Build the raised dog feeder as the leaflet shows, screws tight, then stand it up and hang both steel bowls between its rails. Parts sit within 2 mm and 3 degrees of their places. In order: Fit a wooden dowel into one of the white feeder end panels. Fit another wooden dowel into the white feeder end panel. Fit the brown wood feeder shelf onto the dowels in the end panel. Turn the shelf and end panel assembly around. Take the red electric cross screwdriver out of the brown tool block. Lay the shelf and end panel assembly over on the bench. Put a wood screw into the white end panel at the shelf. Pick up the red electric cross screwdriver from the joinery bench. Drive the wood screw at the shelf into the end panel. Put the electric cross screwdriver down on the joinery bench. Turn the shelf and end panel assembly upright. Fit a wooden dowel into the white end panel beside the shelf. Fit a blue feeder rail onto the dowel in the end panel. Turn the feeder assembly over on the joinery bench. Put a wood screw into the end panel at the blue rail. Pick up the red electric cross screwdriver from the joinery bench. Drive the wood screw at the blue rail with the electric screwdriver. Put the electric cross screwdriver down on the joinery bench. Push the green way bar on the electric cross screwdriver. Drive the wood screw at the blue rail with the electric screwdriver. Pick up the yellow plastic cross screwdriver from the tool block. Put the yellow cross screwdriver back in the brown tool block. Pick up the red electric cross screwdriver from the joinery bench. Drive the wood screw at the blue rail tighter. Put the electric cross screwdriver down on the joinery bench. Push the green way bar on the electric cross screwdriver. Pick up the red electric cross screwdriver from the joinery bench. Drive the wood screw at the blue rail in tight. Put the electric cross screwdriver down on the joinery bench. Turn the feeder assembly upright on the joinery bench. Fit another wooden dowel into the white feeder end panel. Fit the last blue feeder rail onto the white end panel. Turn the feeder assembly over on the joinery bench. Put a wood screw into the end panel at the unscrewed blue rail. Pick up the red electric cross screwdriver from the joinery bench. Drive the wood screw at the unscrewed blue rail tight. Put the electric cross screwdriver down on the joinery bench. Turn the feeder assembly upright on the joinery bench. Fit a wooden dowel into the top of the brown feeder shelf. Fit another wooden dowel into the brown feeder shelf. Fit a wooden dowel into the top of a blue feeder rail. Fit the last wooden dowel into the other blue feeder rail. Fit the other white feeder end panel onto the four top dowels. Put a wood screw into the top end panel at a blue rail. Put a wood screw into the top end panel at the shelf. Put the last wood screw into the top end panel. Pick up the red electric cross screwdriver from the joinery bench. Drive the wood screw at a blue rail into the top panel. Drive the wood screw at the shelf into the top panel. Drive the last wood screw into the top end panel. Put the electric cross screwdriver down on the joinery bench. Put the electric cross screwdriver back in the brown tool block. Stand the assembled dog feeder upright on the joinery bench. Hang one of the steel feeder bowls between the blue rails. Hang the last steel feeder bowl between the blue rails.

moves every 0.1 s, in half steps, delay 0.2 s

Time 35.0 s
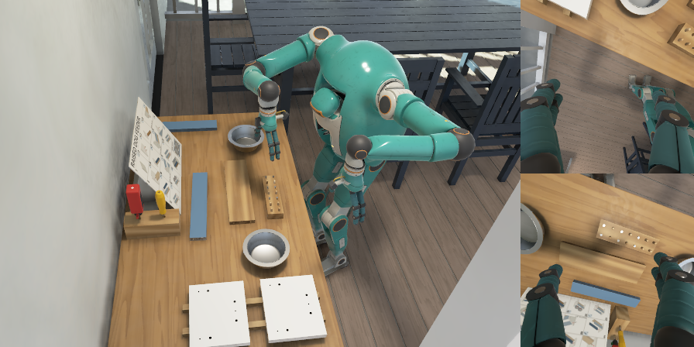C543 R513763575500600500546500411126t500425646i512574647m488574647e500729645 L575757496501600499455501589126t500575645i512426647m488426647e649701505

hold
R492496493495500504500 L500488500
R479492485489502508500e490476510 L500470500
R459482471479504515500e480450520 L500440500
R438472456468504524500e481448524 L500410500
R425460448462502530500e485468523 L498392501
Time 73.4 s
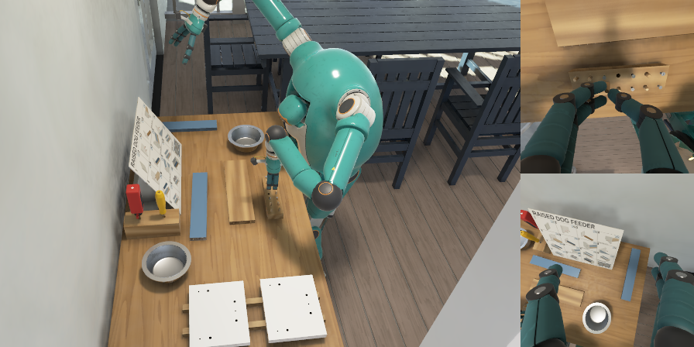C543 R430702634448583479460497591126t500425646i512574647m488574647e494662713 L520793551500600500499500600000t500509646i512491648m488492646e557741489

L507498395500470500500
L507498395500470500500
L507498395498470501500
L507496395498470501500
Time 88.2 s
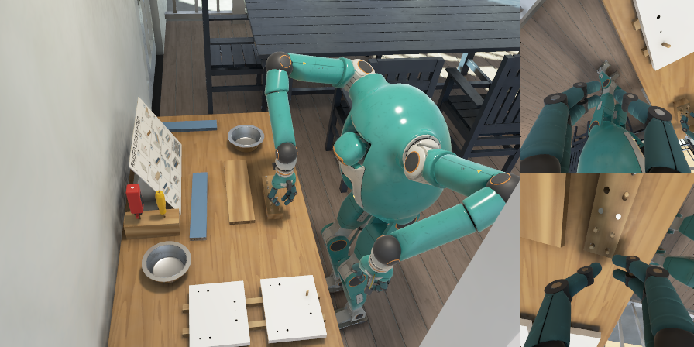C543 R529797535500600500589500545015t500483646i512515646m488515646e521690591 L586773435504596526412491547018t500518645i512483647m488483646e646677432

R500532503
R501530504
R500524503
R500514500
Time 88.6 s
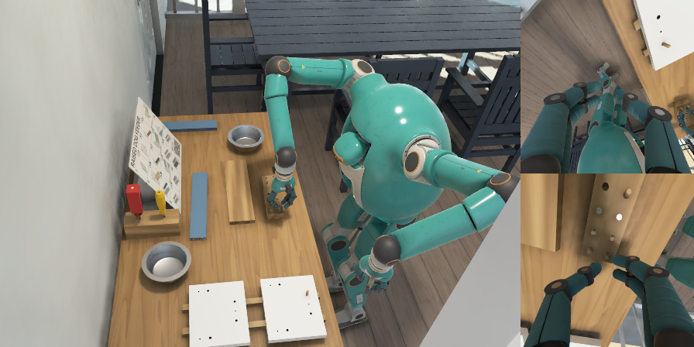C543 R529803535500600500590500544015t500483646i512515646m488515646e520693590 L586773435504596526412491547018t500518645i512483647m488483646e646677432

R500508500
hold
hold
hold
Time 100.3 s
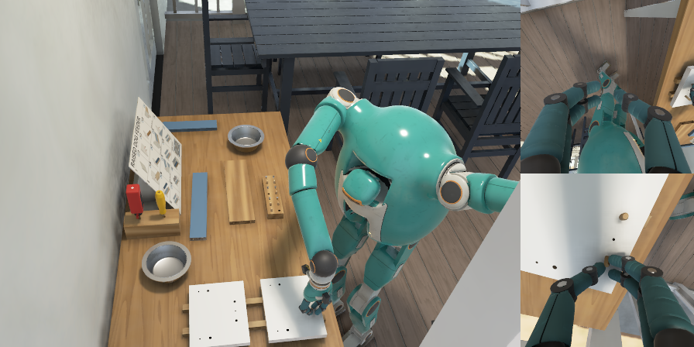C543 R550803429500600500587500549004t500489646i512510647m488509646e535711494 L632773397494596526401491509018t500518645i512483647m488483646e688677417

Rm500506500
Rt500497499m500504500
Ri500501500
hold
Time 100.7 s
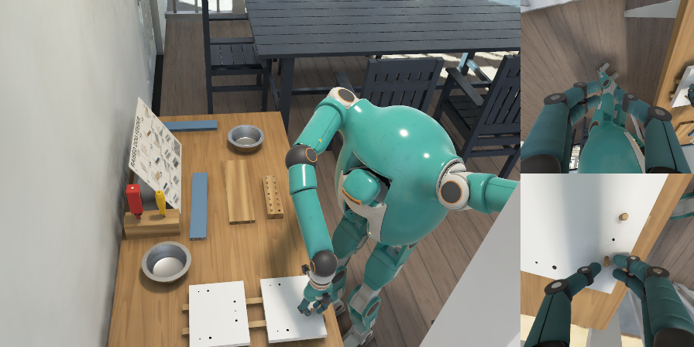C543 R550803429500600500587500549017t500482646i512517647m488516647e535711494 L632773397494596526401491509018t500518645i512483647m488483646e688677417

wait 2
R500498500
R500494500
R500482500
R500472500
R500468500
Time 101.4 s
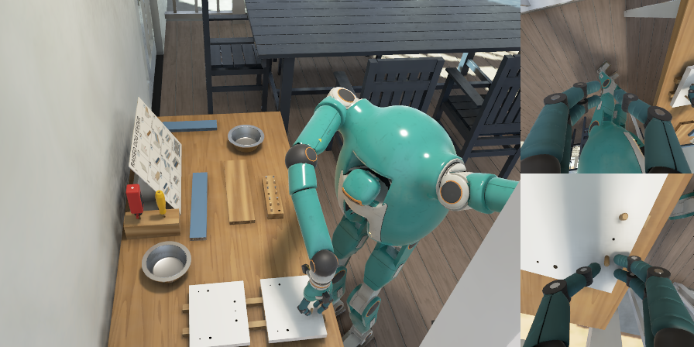C543 R550802429500600500587500549018t500482645i512517647m488517646e535711495 L632773397494596526401491509018t500518645i512483647m488483646e688677417

R500474500
R500484500
R500492500
hold
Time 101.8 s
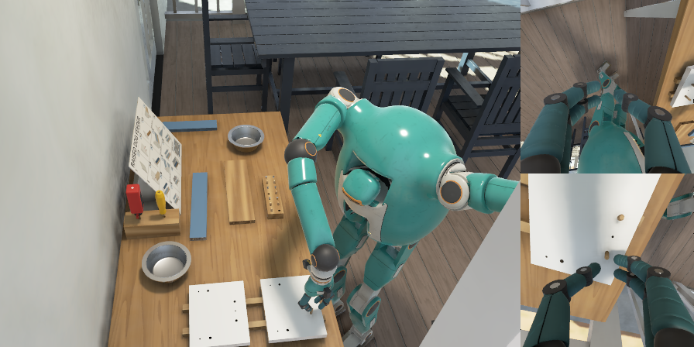C543 R550796429500600499587500549018t500482645i512517647m488517646e534706495 L632773397494596525401491509018t500518645i512483647m488483646e688677417

hold
hold
R492492516504496499500t500491500i500508499m500509500
R482480536507492500500t500483500i500517499m500517500
R469464560512484499500t500476500i500524500m500524500
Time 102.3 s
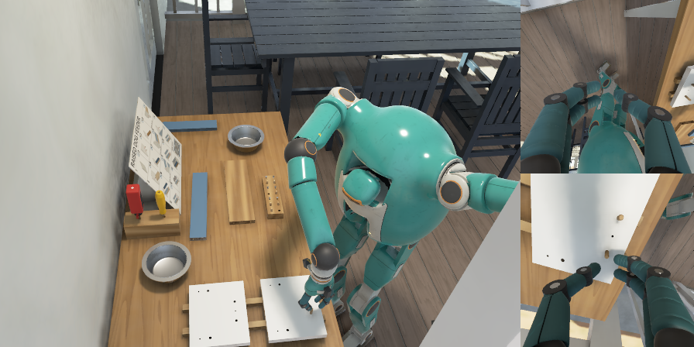C543 R550796429500600499587500549018t500482645i512517647m488517646e534706495 L632773397494596526401491509018t500518645i512483647m488483646e688677417

R461456576516480498500t500474500i500527500m500527500
R465462568513482498500t500473500i500528500m500528500
R477474547510488497500t500474500i500528500m500528500
R489488523t500484500m500520499
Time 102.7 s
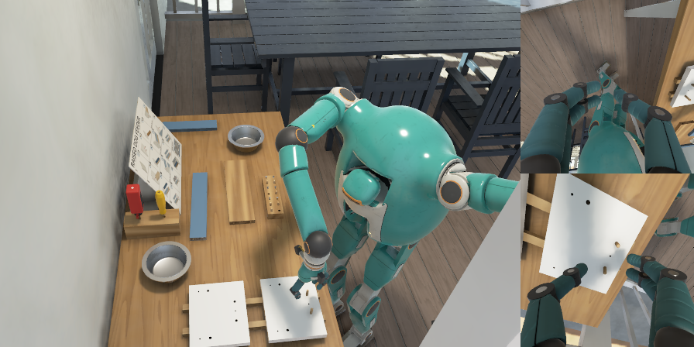C543 R544789441500600507582496557064t500459646i512540647m488539647e526698502 L632773397494596526401491509018t500518645i512483647m488483646e688677417

R498498507503498500500t500489499m500511499
hold
hold
hold
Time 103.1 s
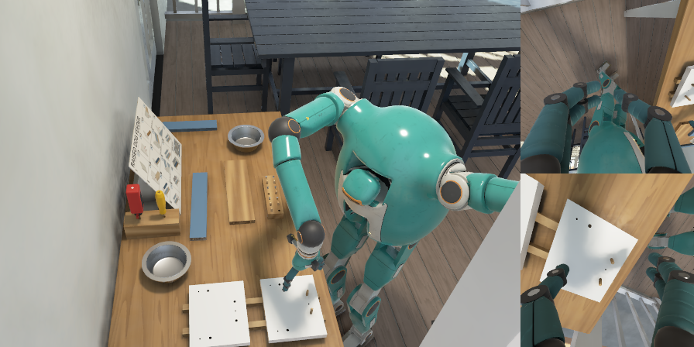C543 R540785447500599512578492562117t500433646i512567647m488567647e522695505 L632773397494596526401491509018t500518645i512483647m488483646e688677417

R500500500t500499500 B498499496
B495497485
B490494469
B485491455
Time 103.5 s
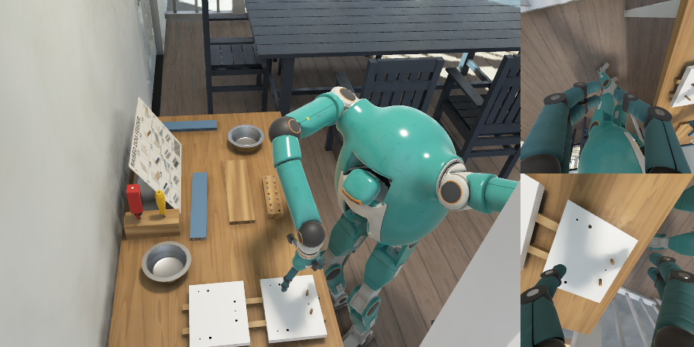C543 R540786447500599512579492561119t500431645i512567647m488568647e522695506 L631773397494596526401491510018t500518645i512483647m488483646e688677417

B480488444
B477487435
B475486428
B475486428
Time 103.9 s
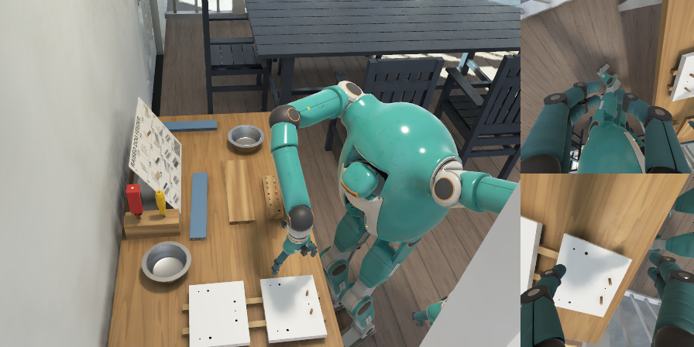C543 R533786467502599512587492549120t500431645i512567647m488568647e524695531 L615773404498596526403491524018t500518645i512483647m488483646e672677415

B476486429
B478487435
B481489444
B485491455
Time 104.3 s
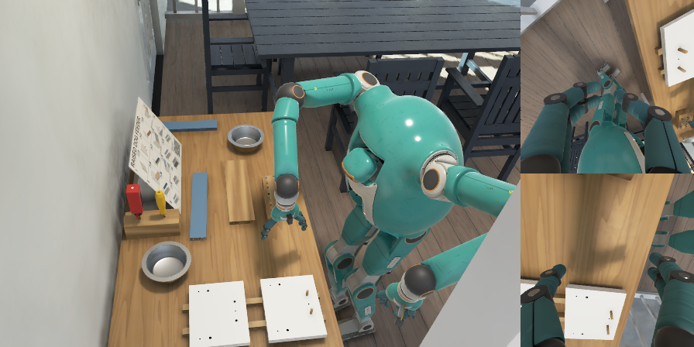C543 R528785494504599511595492532120t500431645i512567647m488568647e530695555 L597773416503596526410491542018t500518645i512483647m488483646e657677416

B489494469
B495497484
hold
hold
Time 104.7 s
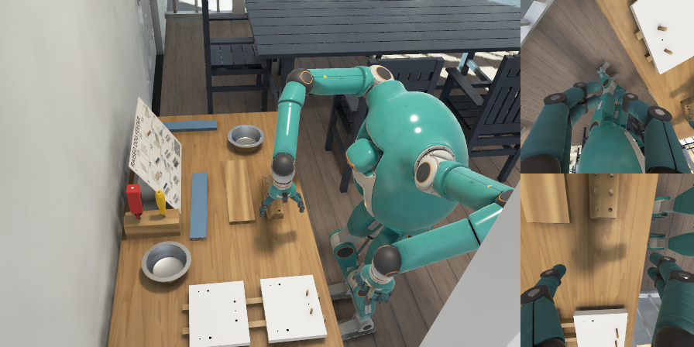C543 R528785514506599510598492518120t500431645i512567647m488568647e538695574 L585773427506597525417491555018t500518645i512483647m488483646e644677418

hold
hold
R500500503
R489502515499502498500
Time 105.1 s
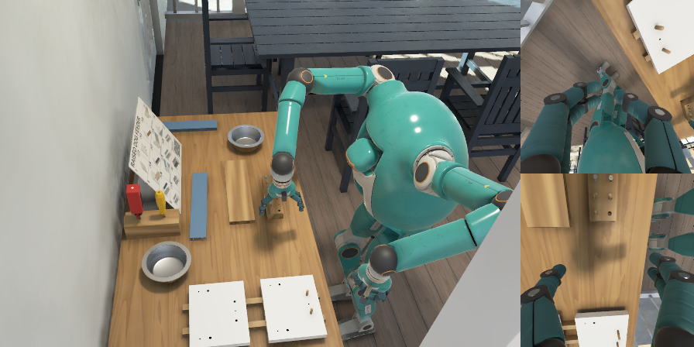C543 R527786515506599511598492517120t500431645i512567647m488568647e539695575 L584773427507596526417491555018t500518645i512483647m488483646e644677418

R474506532496506495500
R454510556494510492500
R438512578493512490500
R427514590493510490500
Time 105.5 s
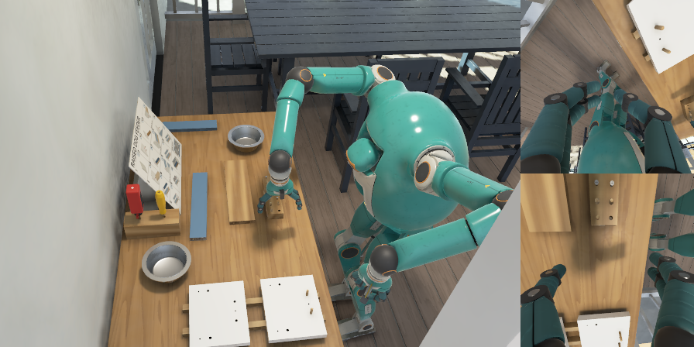C543 R525786518508599509598491515120t500431645i512567647m488568647e537695578 L584773427506596526417491555018t500518645i512483647m488483646e644677418

R425514594494508495500
R428512598496504501500
R431510598496498508500
R433508594497494512500
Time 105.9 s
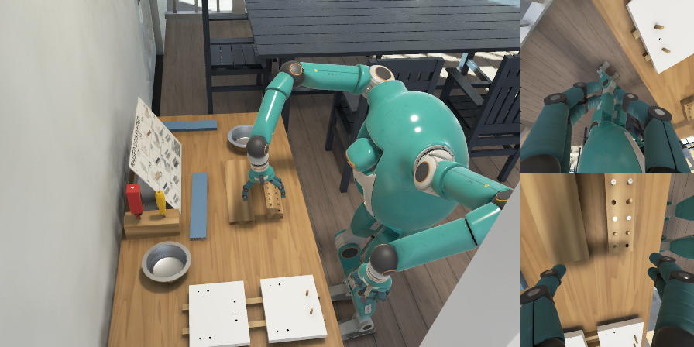C543 R510789536514599503599485509120t500431645i512567647m488568647e532699595 L584773428506596526417491555018t500518645i512483647m488483646e644677419

R436506589498494514500
R447506576498494514500
R459506560499496513500
R474504539499496508500
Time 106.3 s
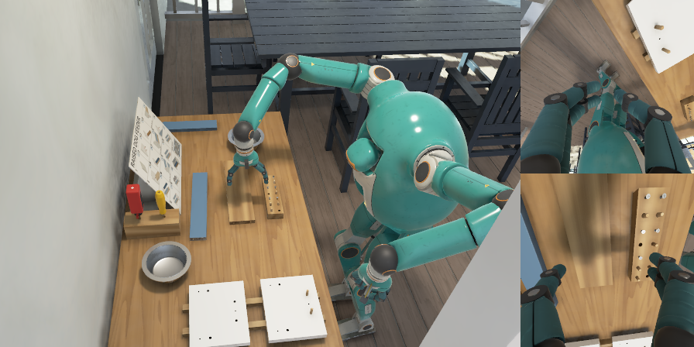C543 R495791556507600501599493512120t500431645i512567647m488568647e532700610 L584773428506596525417491555018t500518645i512483647m488483646e644677419

R484502522
R493500510
R497500502501500502500
hold
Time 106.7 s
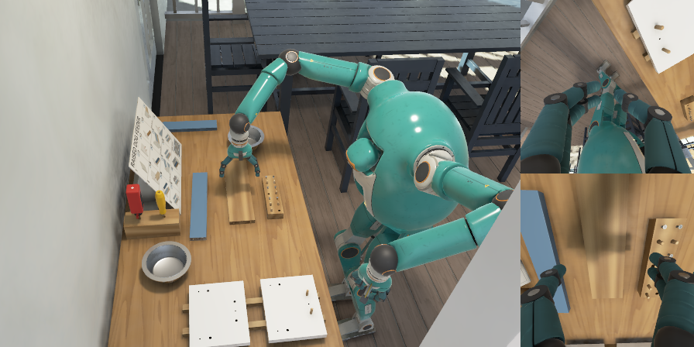C543 R488792566501600499599499515120t500431645i512567647m488568647e532700617 L584773428506596525417491555018t500518645i512483647m488483646e644677418

hold
hold
R500500500
hold
hold
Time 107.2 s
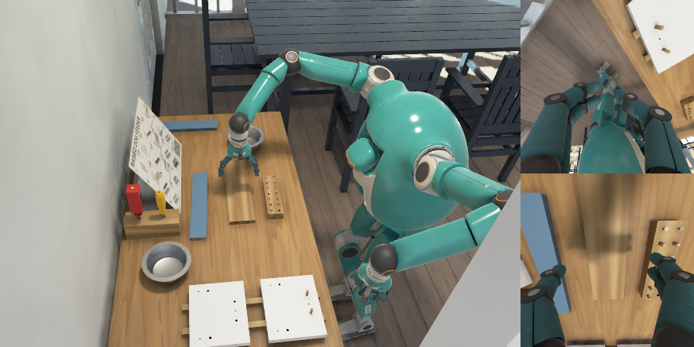C543 R488792566500600500599500515120t500431645i512567647m488568647e532700617 L584773428506596525417491555018t500518645i512483647m488483646e644677418

R500512503
R500526503500502500500
R499550506e496524491
R498564507500502500500
R498572507
R499568506
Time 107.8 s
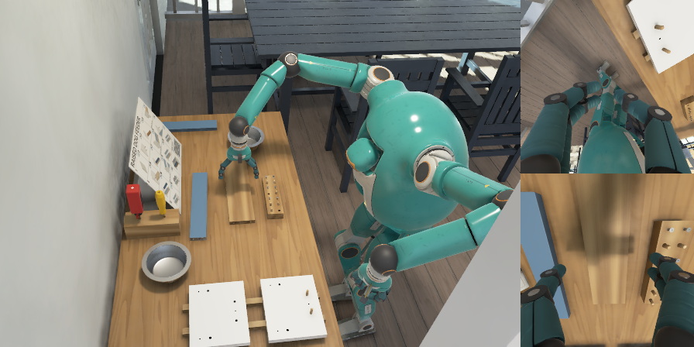C543 R488797567500600500599500514120t500431645i512567647m488568647e532703616 L584773428506596525417491555018t500518645i512483647m488483646e644677418

R500558503
R500544500
R500528500
R500516500
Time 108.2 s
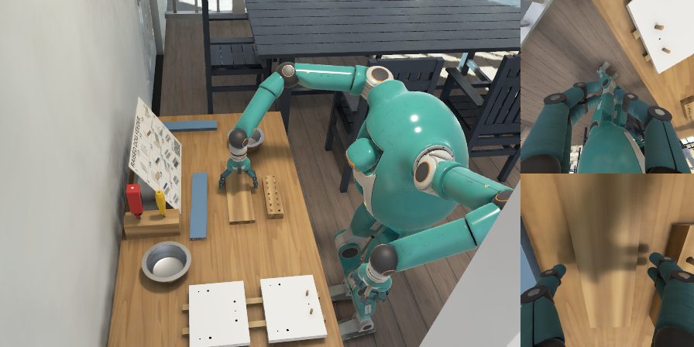C543 R488812568500600500599500513120t500431645i512567647m488568647e531713614 L584773428506596525417491555018t500518645i512483647m488483646e644677418

R500506500
hold
hold
Rt500506500i500496499m500495500
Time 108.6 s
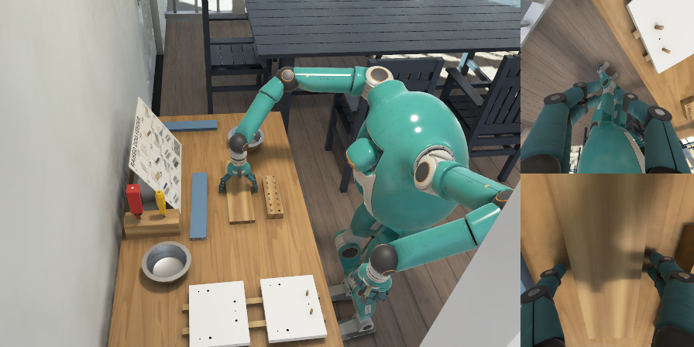C543 R488816568500600500599500513120t500431645i512567647m488568647e531715613 L584773428506596525417491555018t500518645i512483647m488483646e644677418

hold
Ri500496500m500495500
Rt500503500i500495500m500495500
Ri500494500m500495500
Rt500502500m500495500
Rt500503500i500495500m500495500
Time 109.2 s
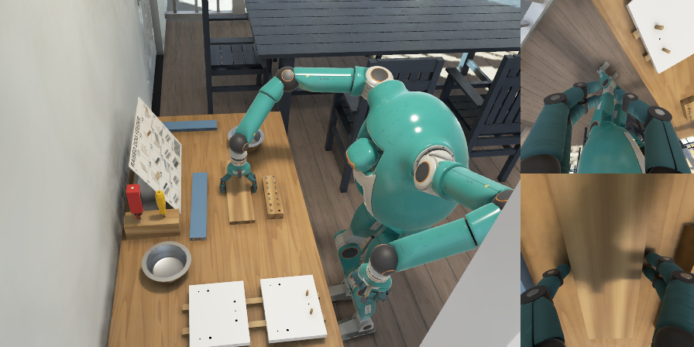C543 R488816568500600500599500513108t500437645i512562647m488561647e531715613 L584773428506596525417491555018t500518645i512483647m488483646e644677418

Rt500503500i500494500m500495500
Rt500503500i500494500m500495500
Rt500504500i500494500m500495500
Rt500504500i500499500m500499500
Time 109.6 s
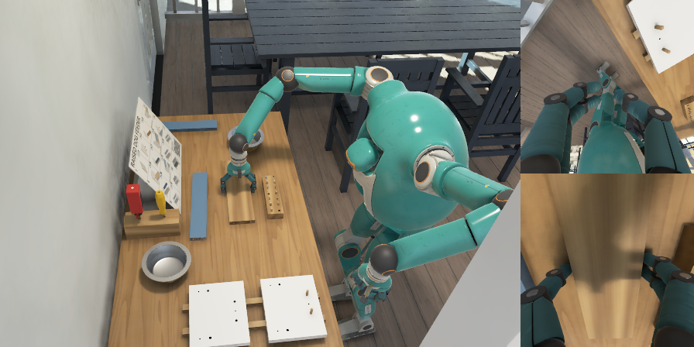C543 R488816568500600500599500513098t500440646i512555646m488555647e531715613 L584773428506596525417491555018t500518645i512483647m488483646e644677418

Rt500504500
Rt500515501i500487501m500487501
Rt500531498i500473499m500473499
Rt500544493i500462496m500463496
hold
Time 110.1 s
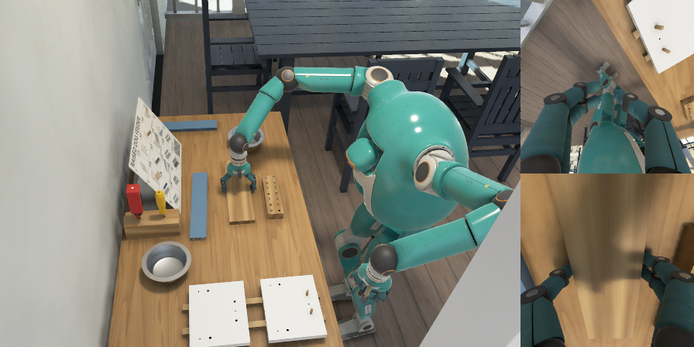C543 R487816568500600500599500513092t500444646i512554646m488554647e531715613 L584773428506596525417491555018t500518645i512483647m488483646e644677418

Rt500545492i500462495m500463495
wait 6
R497500500
hold
hold
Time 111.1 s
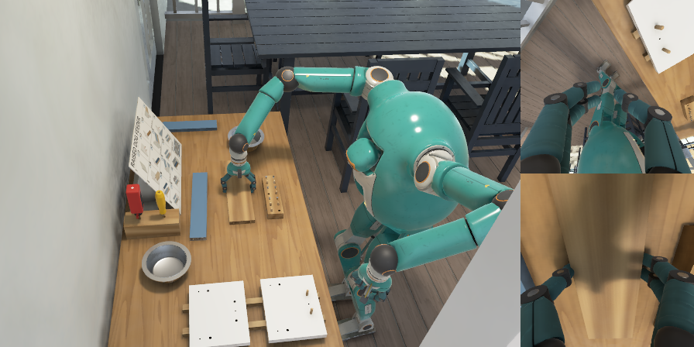C543 R488816568500600500599500513089t500446646i512552647m488552647e531715613 L584773428506596525417491555018t500518645i512483647m488483646e644677418

hold
R500480500 Lt500509500i500492500m500491500
R500456500 L501500502t500516500i500484500m500484500
R501418502497500500500 L503498510504500502500m500485500
R508390504496500498500 L503496520510500503500
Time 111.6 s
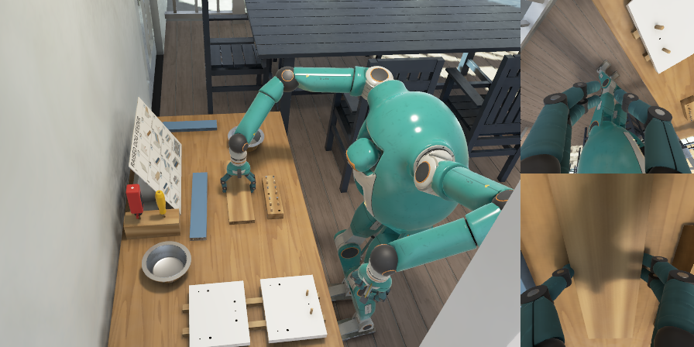C543 R488815568500600500599500513089t500446646i512552647m488552647e531715613 L584773428507596526417491555021t500520645i512481647m488482647e644677418

R510374510495500496500 L503494535518502504500
R515372514494500495500e522422543 L506494548525504507500
R516374515492500496500e525428544 L505494554526504508500
R517374517492500496500e528434544 L505492554526502508500
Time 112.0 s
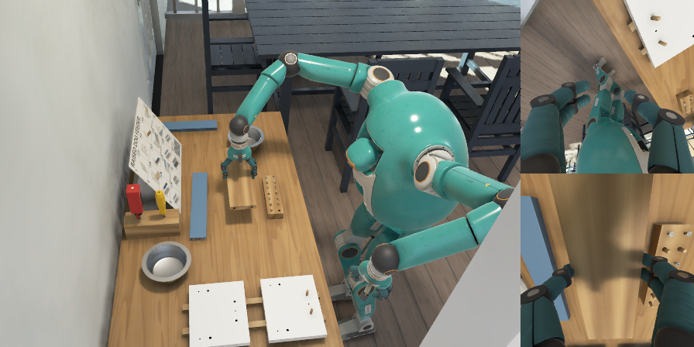C543 R488794569501600497599499513089t500446646i512552647m488552647e533701620 L585772432505595532418485555050t500534645i512467647m488467647e644677419

R516376518492500493500e530444540 L506494552526502508500
R513384515494500495500e529452533 L506492548523502508500
R510410510495500496500e522466523 L504494536519502506500
R508444507495500496500e512480513 L503498525512502503500
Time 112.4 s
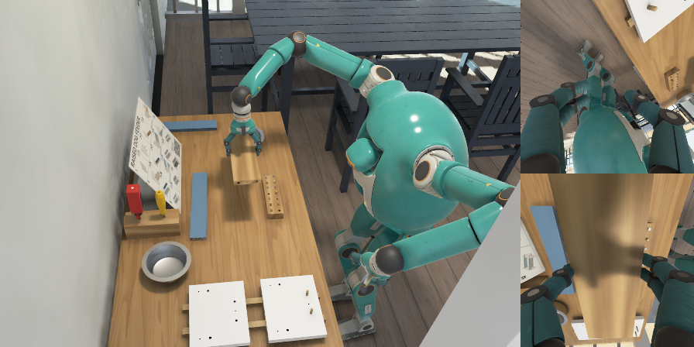C543 R492767573504600492599497513089t500446646i512552647m488552647e539687630 L585771444500587550420470552050t500534645i512467647m488467647e646676419

R502472503 L499500513507500502500
hold
hold
L502500499
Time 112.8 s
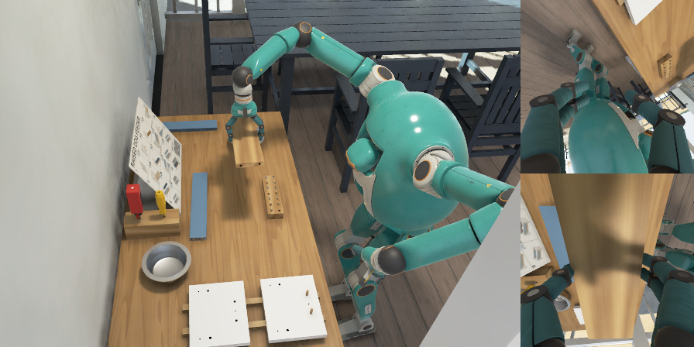C543 R494753574506599488599496513089t500446646i512552647m488552647e542681633 L586770450497582558422462550050t500534645i512467647m488467647e646677419

hold
hold
B500501501
B500505504
B499510508
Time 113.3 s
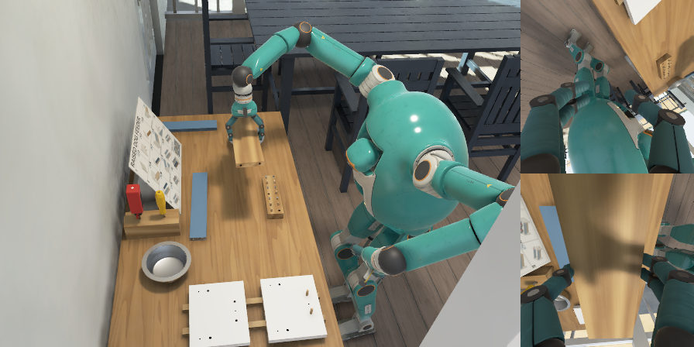C543 R494753574506599488599496513089t500446646i512552647m488552647e542681633 L586770450497581558422462549050t500534645i512467647m488467647e647677419

B498515513
B497519517
B496523521
B495527524
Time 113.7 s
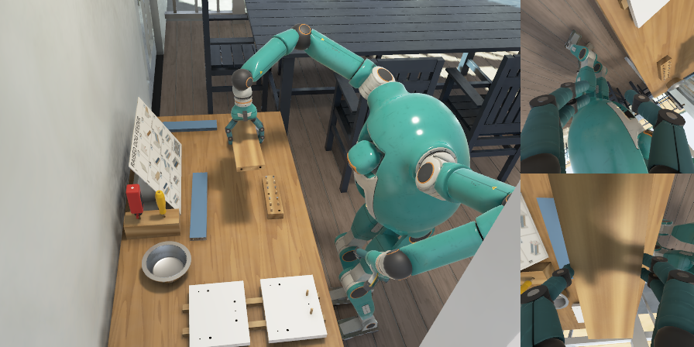C543 R494753568506599488599495516089t500446646i512552647m488552647e541681628 L589770446496581558421462548050t500534645i512467647m488467647e650677416

B495531527
B495533529
B494535531
B493537533
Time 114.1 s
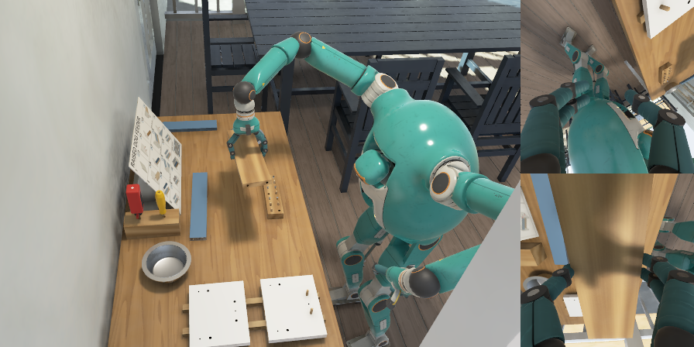C543 R497753547507599489597495523089t500446646i512552647m488552647e540681610 L600770432492581558418462542050t500534645i512467647m488467647e664677407

B493537533
B494537532
B494536532
B494534531
